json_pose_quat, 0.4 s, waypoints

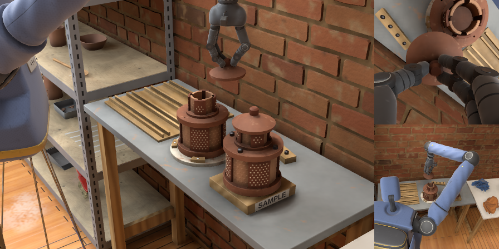R 739 -105 281, -1 1 -100, -89 46 1, 11, tips 0 -22 176, 15 12 178, -15 11 177. Base. Camera 331 -1576 826, 16 88 -45, 98 -20 -3
{"arm": {"position": [0.739, -0.105, 0.281], "rotation": [0.001, 0.518, -0.855, -0.008], "gripper": 0.011, "thumb": [0.000, -0.022, 0.176], "index": [0.015, 0.012, 0.178], "middle": [-0.015, 0.011, 0.177]}, "base": [0.000, 0.000, 0.000]}

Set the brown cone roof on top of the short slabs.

{"arm": {"position": [0.670, -0.143, 0.279], "rotation": [0.010, 0.518, -0.855, -0.012], "gripper": 0.000, "thumb": [0.000, -0.002, 0.168], "index": [0.015, -0.002, 0.172], "middle": [-0.015, -0.003, 0.171]}}
